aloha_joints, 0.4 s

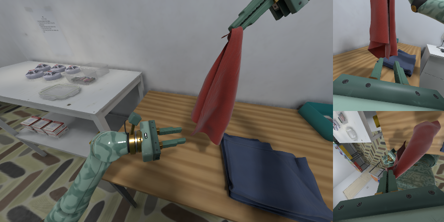R joints 123 36 -62 69 -94 132 21, 500 -151 1249, -17 68 -71, -23 -73 -65, 2. L joints 30 16 -29 131 -132 66 -50, 426 -41 975, 24 -97 -10, -97 -22 -12, 29. Torso joints 221. Base. Head 0 40. Camera 204 0 1264, 77 0 -64, 0 -100 0
[0.516, 0.279, -0.498, 2.284, -2.296, 1.146, -0.877, 0.27, 2.151, 0.627, -1.085, 1.212, -1.643, 2.309, 0.367, 0.02, 0.221, 0.000, 0.000, 0.000, 0.001, 0.698]

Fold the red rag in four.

[0.521, 0.244, -0.537, 2.277, -2.384, 1.130, -0.842, 0.27, 2.151, 0.627, -1.085, 1.212, -1.642, 2.309, 0.366, 0.03, 0.221, 0.000, 0.000, 0.000, 0.001, 0.698]
